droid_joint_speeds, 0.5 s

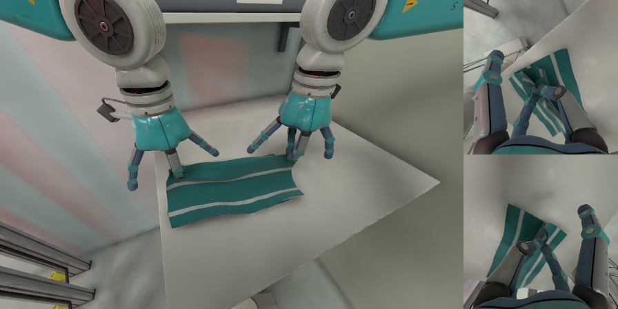R joints 65 45 -77 111 -108 82 91, 388 -156 84, 0 -1 -100, -98 20 0, 0, tips 0 -4 124, 75 0 122, 0 9 123, -83 0 119. L joints 82 33 -94 106 -101 69 116, 372 78 77, 0 0 -100, 91 42 1, 0, tips 0 3 122, 75 0 122, 0 -8 122, -85 0 118. Torso joints 497. Base. Head -6 42. Camera 159 -9 297, 74 -8 -67, -10 -99 0

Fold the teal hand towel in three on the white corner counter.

[-0.06, -0.24, -0.06, -0.61, -0.05, -0.18, -0.35, 1.00, 0.000, 0.000, 0.000, 0.000, 0.000, 0.000, 0.000, 0.000, 0.000, 0.000, 0.000, 0.000, -0.13, -0.14, -0.07, -0.55, 0.05, -0.16, -0.42, 1.00, 0.000, 0.000, 0.000, 0.000, 0.000, 0.000, 0.000, 0.000, 0.000, 0.000, 0.000, 0.000, 0.001, 0.000, 0.000, 0.000, 0.00, 0.00]
